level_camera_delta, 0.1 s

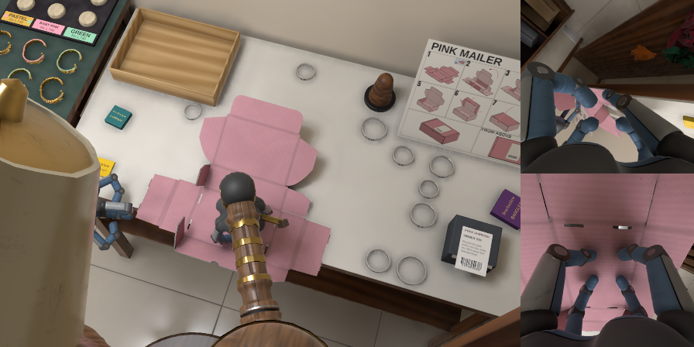R -64 1480 497, 0 100 0, -88 0 -48, 60, tips 0 -40 179, 40 0 179, -1 39 179, -39 -1 179. L -374 1480 541, 69 72 7, -72 68 14, 15, tips 0 0 179, 34 0 132, 0 -35 132, -35 0 132. Base. Camera 2301, -1 91 41, 100 1 0

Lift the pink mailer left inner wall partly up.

R500512498500500500501t500500500i501502502m502502501r495499502 L499526507508494502501i500500501m500500500r500500501 B500500500
